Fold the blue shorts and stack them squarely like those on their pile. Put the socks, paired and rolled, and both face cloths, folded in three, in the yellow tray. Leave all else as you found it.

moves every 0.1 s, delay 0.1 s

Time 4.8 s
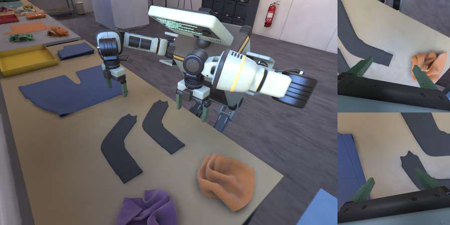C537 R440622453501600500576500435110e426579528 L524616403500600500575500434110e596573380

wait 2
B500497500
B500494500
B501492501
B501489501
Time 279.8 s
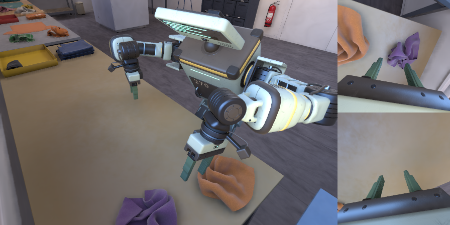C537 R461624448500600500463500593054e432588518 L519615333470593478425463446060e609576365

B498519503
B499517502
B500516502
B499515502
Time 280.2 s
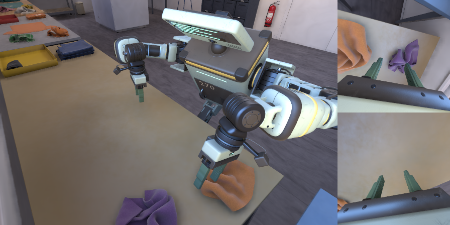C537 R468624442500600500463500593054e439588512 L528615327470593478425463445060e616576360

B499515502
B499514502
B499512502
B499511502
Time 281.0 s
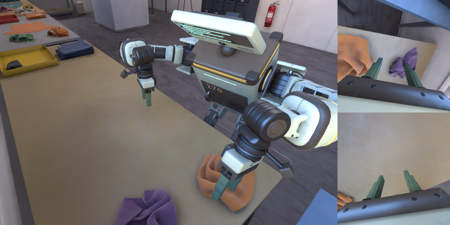C537 R477624434500600500462500592054e447588504 L537615320470593477426463444060e626576354

B499506501
B500505501
B500504501
B500503500
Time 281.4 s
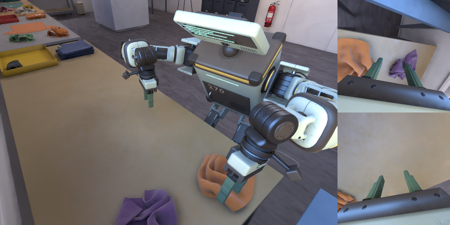C537 R479624433500600500461500592054e449588502 L540615318470593477426463444060e629576352

hold
hold
hold
L507503509501501499500
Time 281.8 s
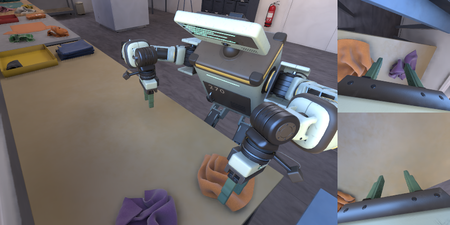C537 R480624432500600500461500592054e450588501 L540615318470593477426463444060e629576352

L515506518502502497497
L519507523503503496500
L520508527503504496500
L523509529503504496500
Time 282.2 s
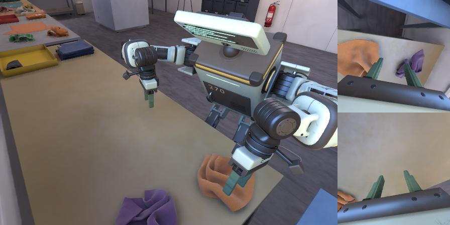C537 R480624432500600500461500592054e450588501 L545617324473594480423466445057e634577352

L524510530503504496500
L525510531503504496500e520502503
L525511532503504496496e520501504
L525512531503504496500
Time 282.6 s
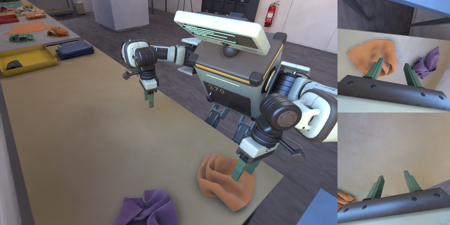C537 R480624432500600500461500592054e450588501 L557622339478596486418474450057e644579353

L524513529503504496500
L522513527503504495500
L521515525503505495500
L521518523503506495500
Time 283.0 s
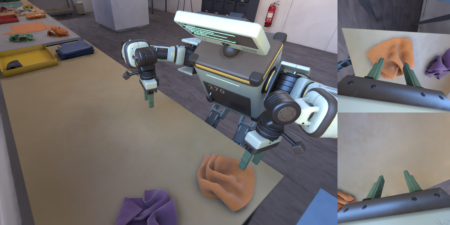C537 R480624432500600500461500592054e450588501 L566627351482598490414480453053e652581354

L521522522502506495496
L520525521502506495500
L519527519502506496500e512509503
L515527515502505496500e507506502
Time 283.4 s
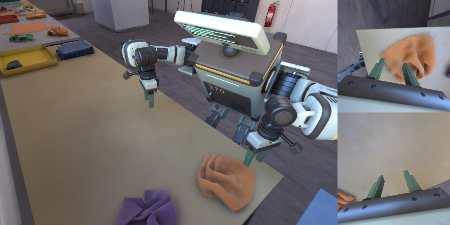C537 R480624432500600500461500592054e450588501 L576637362489599495408488462049e658585355

L510523510502504496500
L505519505502502497500
L501516501501500498500
L500513500
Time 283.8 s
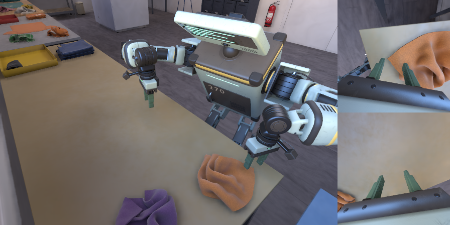C537 R480624432500600500461500592054e450588501 L580647365494600498406494466049e660588355

L500512500500500499500
L500511500
L500510500
L500509500
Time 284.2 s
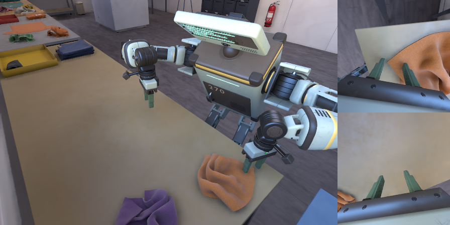C537 R480624432500600500461500592054e450588501 L580651365495600498406495466049e658590355

L500507500
L500504500
hold
hold
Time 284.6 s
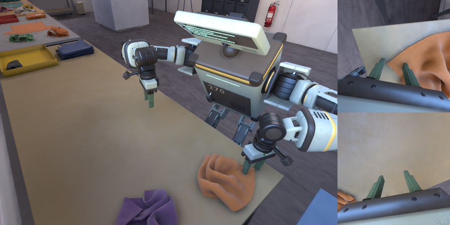C537 R480624432500600500461500592054e450588501 L580654366495600498406494466049e658591355

L499502499500500500494
L498502499500500501490
L497502499
L498502499500500500495
L497502499
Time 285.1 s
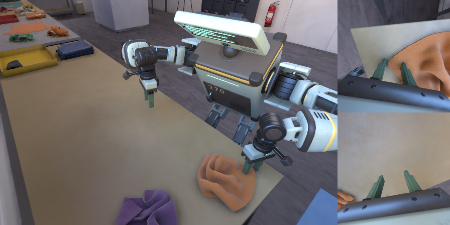C537 R480624432500600500461500592054e450588501 L579654365494600498406493466039e658591355

L498501499500500499496
L498501499
L498501499500500499496
L498501499
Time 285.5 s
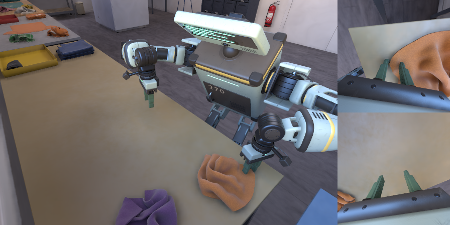C537 R480624432500600500461500592054e450588501 L578654365494600498406494466030e657591354

L498502499501500499500
hold
hold
hold
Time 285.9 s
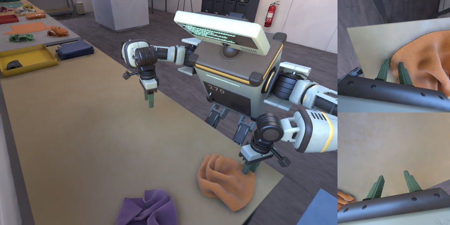C537 R480624432500600500461500592054e450588501 L578654365495600498406494466026e656591354

L499501500502500495497
L498500500503500491494
L497500499504500489500
L498500499504500490497e479493495
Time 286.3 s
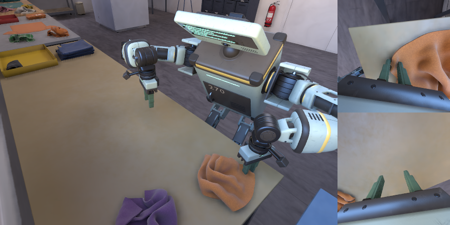C537 R480624432500600500461500592054e450588501 L577653364501600500406501466020e652590352

hold
L499502500500500500497
L499502500499500502500
L499502500499500502500
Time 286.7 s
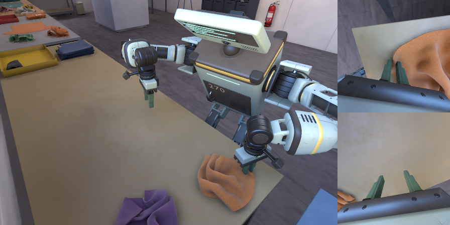C537 R480624432500600500461500592054e450587501 L576653364509600503406510466013e647588351

L499502500499500502500
hold
hold
L499502499500500502497
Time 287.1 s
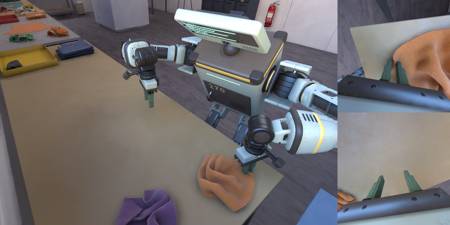C537 R480624432500600500461500592054e450587501 L576653364506600502406507466013e648588352

L498502499499500505495
L498502499498500507495
L498502499497500506497
L498502499498500504500
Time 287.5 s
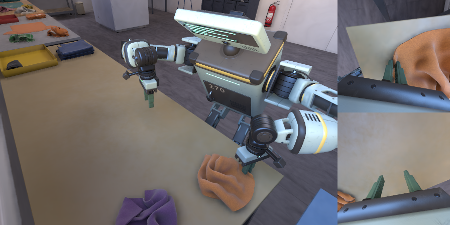C537 R480624432500600500461500592054e450587501 L575653364500600500406500466008e651589352

L498502499499500503500
L498502499499500503500
hold
L499501499500500501500
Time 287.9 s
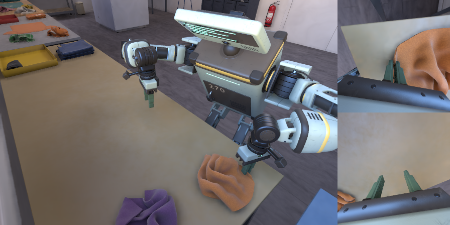C537 R480624432500600500461500592054e450587501 L574653364495600498406494466006e653590353

hold
hold
hold
Re500504499 L499495500499499501500e503505500
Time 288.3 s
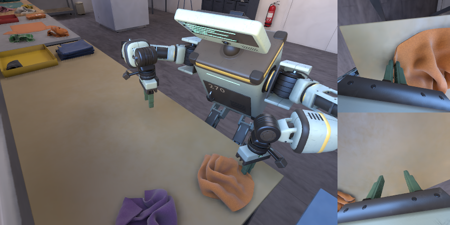C537 R480624432500600500461500592054e450587501 L574653363494600498406493466006e653590353

L497489500499499502500e501500501
L496483500499498503500e502496501
L495479500e500493501
L495480500499498502500e499491501
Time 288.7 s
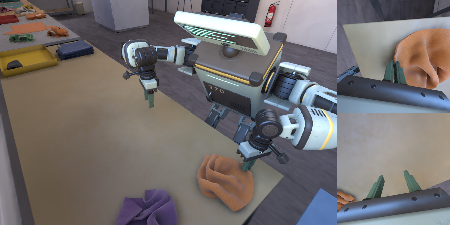C537 R480623432500600500461500592054e450588501 L573648363491599496407490464006e654590353

L495481500499498502500
L496482500499498503500
L497486500
L498491500
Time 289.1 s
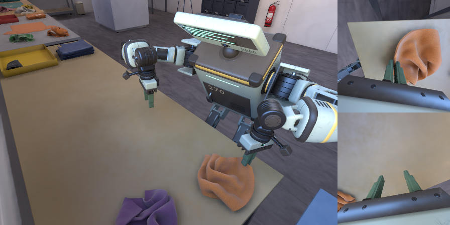C537 R480624432500600500461500592054e450589501 L571641363488599495408487462006e654587354

L499497500500500501500
hold
hold
L499499500
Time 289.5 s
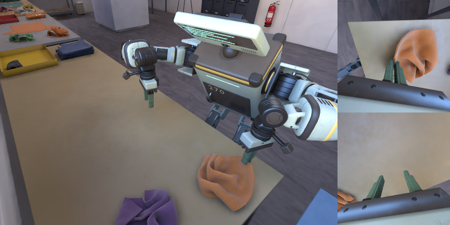C537 R480624432500600500461500592054e450589501 L571639363487599495409486461006e654586354

L495491499500499501500
L490482499499498502500
L486476499498497502500
L484472498499497503500
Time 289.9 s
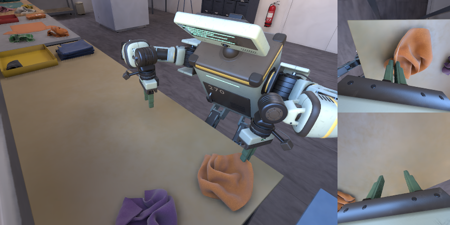C537 R480624432500600500461500592054e450589501 L568633363485599493410484460006e652584354

L483470498499497503500
L482468498499496503500
L481467498499496502500e483481501
L482467498499496502500
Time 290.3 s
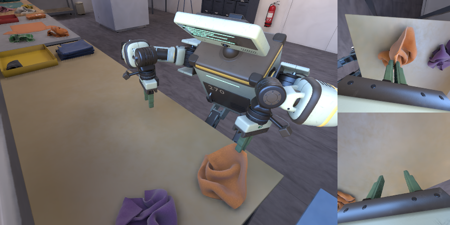C537 R480624432500600500461500592054e450589501 L560620362482598491413480455006e646579353

L481466498498496503500e481487501
L482466498498496503500e480492500
L482467499498496503500
L483468499499496503500
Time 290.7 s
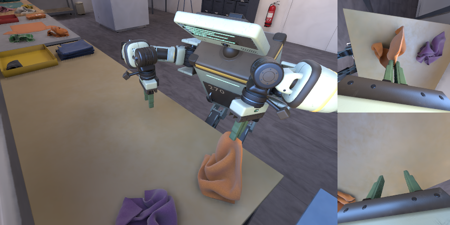C537 R480624432500600500461500592054e450588501 L552605361479597488416476451006e637572354

L484468499498496503500
L484468500498496503500
L484468500498495503500
L484468500498495503500
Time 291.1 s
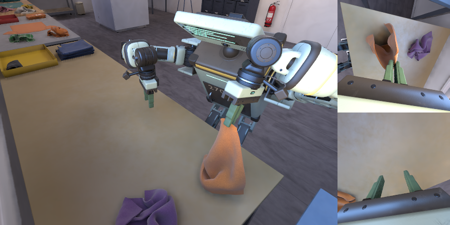C537 R480624432500600500461500592054e450588501 L545591360476596484421471446006e630566356

L484467500498495503500
L484466500498494503500e483479513
L484466501497494503500
L485466501497494503500
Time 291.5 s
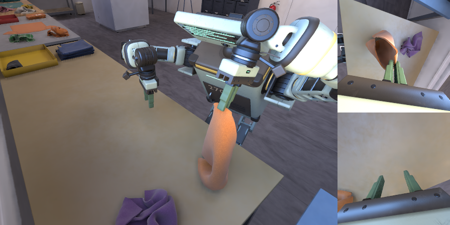C537 R480624432500600500461500592054e450588501 L539578360474595480426468441006e622558360

L485467500497494503500
L485468500497495503500
L486470501497495503500
L487471501497495503500
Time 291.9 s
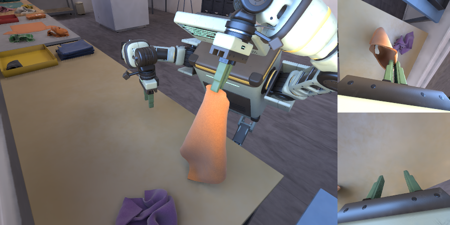C537 R480624432500600500461500592054e450589501 L532564360473593474432462437006e614550366

L487472501497495503500
L488474501497495503500
L489477500497496503500
L491480500498496503500
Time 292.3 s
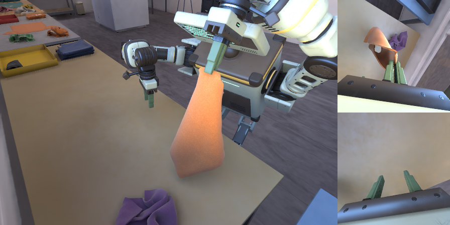C537 R480624432500600500461500592054e450589501 L526550361471590468439457434006e606544374

L495488500
hold
L500500499499500500500
hold
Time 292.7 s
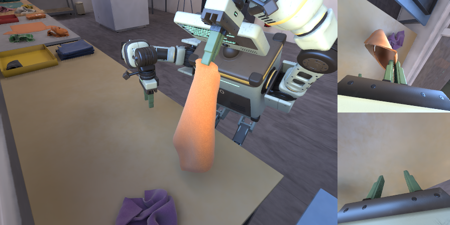C537 R480624432500600500461500592054e450589501 L524546361470589466442455433006e603542378

hold
hold
hold
hold
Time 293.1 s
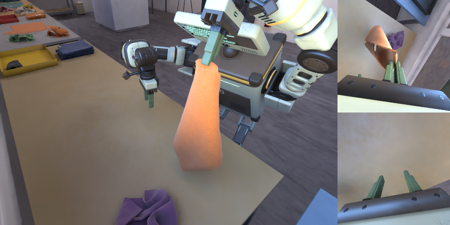C537 R480624432500600500461500592054e450589501 L524546360470589466442455433006e603542378

hold
hold
hold
hold
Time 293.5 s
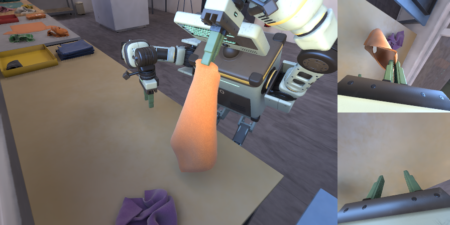C537 R480624432500600500461500592054e450589501 L524546360470589466441455433006e603542378

hold
hold
hold
hold
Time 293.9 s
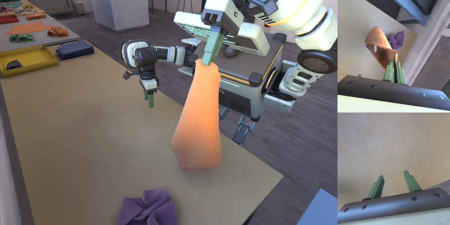C537 R480624432500600500461500592054e450589501 L524546360470589466441455433006e603542378

hold
hold
hold
hold
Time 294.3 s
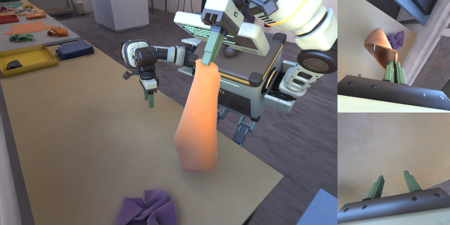C537 R480624432500600500461500592054e450589501 L524546360470589466442455433006e603542378

hold
hold
hold
hold
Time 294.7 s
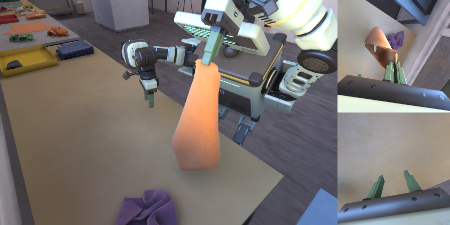C537 R480624432500600500461500592054e450589501 L524546360470589466442455433006e603542378

hold
hold
hold
hold
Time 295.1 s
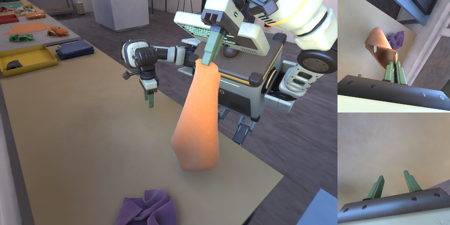C537 R480624432500600500461500592054e450589501 L524546360470589466442455433006e603542378

hold
hold
hold
hold
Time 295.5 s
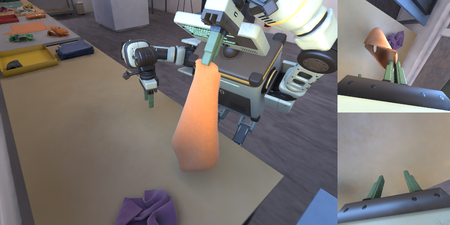C537 R480624432500600500461500592054e450589501 L524546360470589466442455433006e603542378

hold
hold
hold
hold
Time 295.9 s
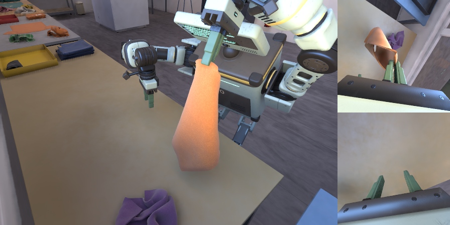C537 R480624432500600500461500592054e450589501 L524546360470589466442455433006e603542378

hold
hold
hold
hold
B499496497
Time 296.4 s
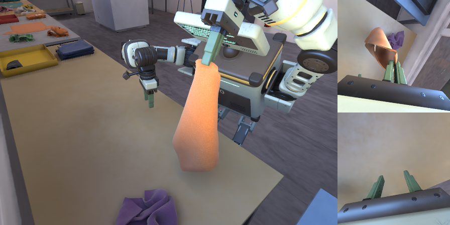C537 R480624432500600500461500592054e450589501 L524546360470589466442455433006e603542378

B497490493
B496484489
B494479486
B493474483
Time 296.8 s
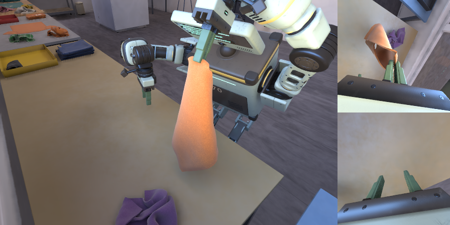C537 R476624439500600500464500593054e448589507 L518546366469589467440455434006e599542381

B492470481
B491468479
B491466477
B491465476
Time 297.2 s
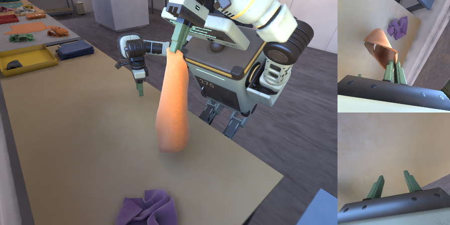C537 R465624458500600500469500595054e442589526 L503546383468589468436455438006e585542391

B490465477
B490466477
B491468478
B492471480
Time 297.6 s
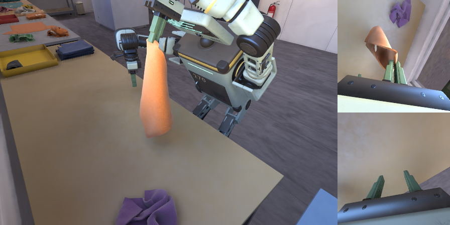C537 R455624480500600500476500597054e437589550 L487546403465589471432455443006e570542406

B493474483
B495479486
B496484489
B497490493
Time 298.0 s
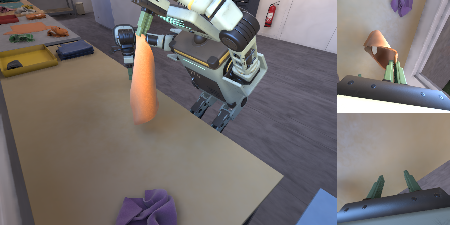C537 R448624496500600500481500598054e433589568 L477546418464589472429455446006e558542417

B499496497
hold
hold
L500500500
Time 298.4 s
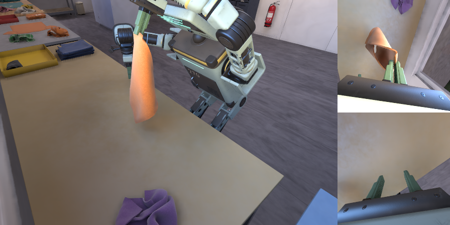C537 R447624499500600500482500598054e433589573 L475546420464589473429455447006e556542420

hold
hold
hold
hold
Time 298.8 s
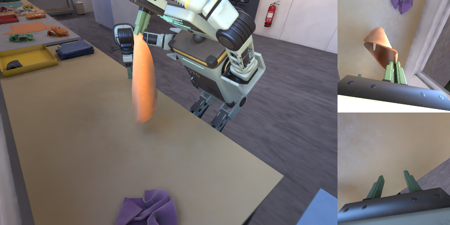C537 R447624499500600500482500598054e433589573 L475546420464589473429455447006e556542419

hold
hold
hold
hold
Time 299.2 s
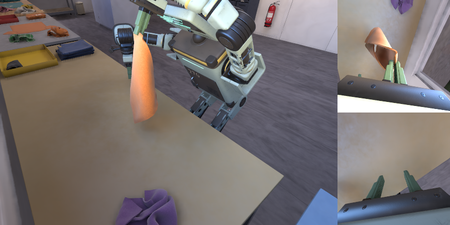C537 R447624499500600500482500598054e433589573 L475546420464589473429455447006e556542419

hold
hold
hold
hold
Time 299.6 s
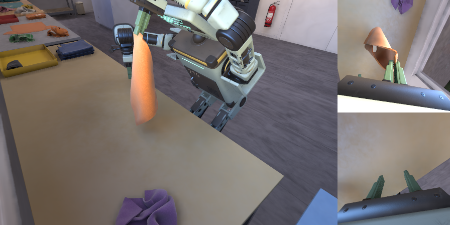C537 R447624499500600500482500598054e433589573 L475546420464589473429455447006e556542419

hold
hold
hold
hold
